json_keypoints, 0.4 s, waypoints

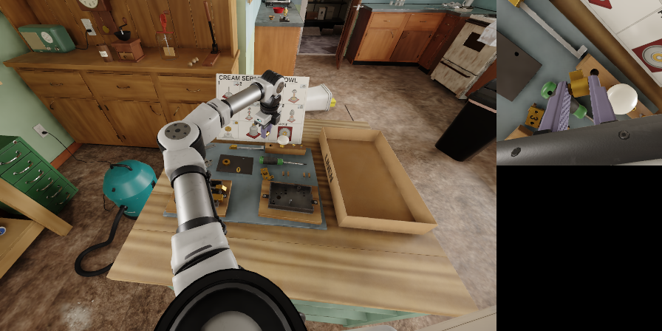R 860 -223 126, 14 -2 -99, 62 -78 11, 24. Base. Camera 248 -17 609, 67 -14 -73, -21 -98 0
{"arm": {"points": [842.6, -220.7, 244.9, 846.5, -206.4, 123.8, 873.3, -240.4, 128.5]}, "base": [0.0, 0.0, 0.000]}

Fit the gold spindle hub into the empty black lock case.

{"arm": {"points": [837.8, -190.7, 246.1, 850.8, -182.4, 126.7, 849.8, -202.4, 126.8]}, "base": [-0.2, 0.1, 0.000]}
